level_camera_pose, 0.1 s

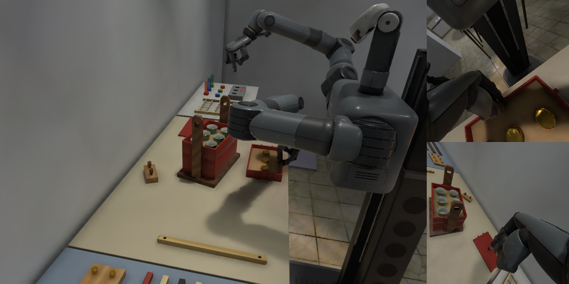R 102 321 1299, 0 100 1, -97 0 -25, 0, tips 23 44 81, 23 47 124, 6 44 75, -13 40 67. L 291 606 1028, -24 97 5, -95 -25 20, 0, tips 16 -38 123, 24 -55 124, 6 -55 124, -13 -40 61. Base. Camera 636, 2 46 89, 100 -4 0
R526580575500600501403500475000t500500500i500500500m500500500r500500500 L573651507476597505405475520000t500500500i500500500m500500500r500500500 B500500500

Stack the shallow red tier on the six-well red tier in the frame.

Rt500501500i500499500m500500501 L573651507475597505405475520000t504475489i499513495m500511494r500500498
